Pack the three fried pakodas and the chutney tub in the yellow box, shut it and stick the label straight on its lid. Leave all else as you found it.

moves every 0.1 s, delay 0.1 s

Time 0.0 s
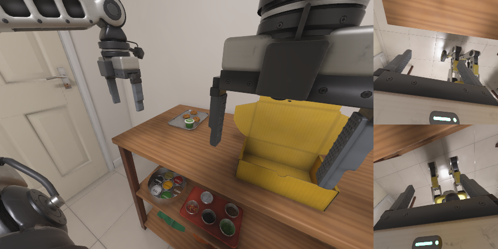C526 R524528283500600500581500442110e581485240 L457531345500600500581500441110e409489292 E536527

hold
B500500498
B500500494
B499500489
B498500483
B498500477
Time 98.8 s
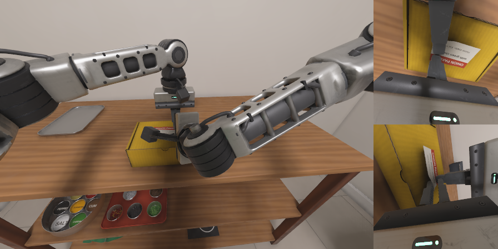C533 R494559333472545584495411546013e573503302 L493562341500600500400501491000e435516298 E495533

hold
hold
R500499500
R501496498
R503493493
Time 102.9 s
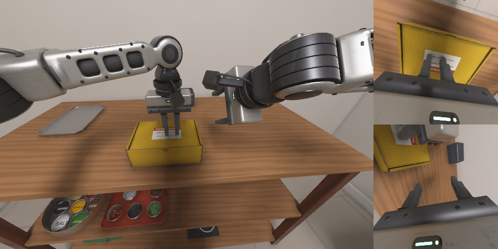C533 R523541335475561575490421561070e607500279 L490561331500600500400500491020e427515296 E495533

hold
L500498500
L498493500
L486493499
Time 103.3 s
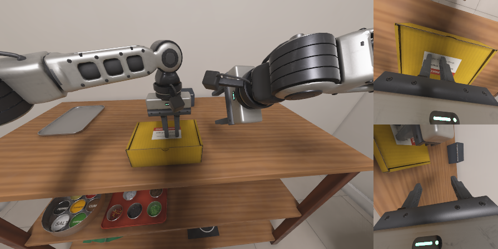C533 R523541335475561575490421561070e606500279 L490562330500600500400500491020e427515296 E495533

L475497498e478497492
L480504498
L493508499
L499508500
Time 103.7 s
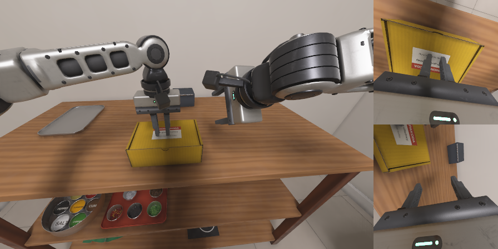C533 R523540335475561575490421561070e607500279 L483561330501600500400501491020e420514294 E495533

L500504500
hold
hold
L499493500500500500509
L496482500500500500522
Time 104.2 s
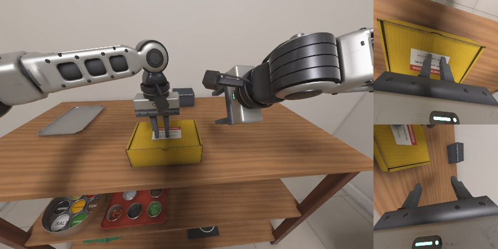C533 R523540335475561575490421561070e606500279 L482562330500600500400500491020e420515294 E495533

L489470498501500500500
L481466496503500501506
L469469493506500501500
L459475491508500501505e464488476
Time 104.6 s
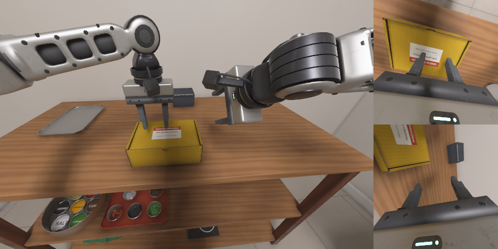C533 R522540335475561575490421561070e606500279 L476550329500600504400500491048e414509289 E495533

L455479490509500501500
L456479490509500501505
L457480490508500501500
L459481491508500501500
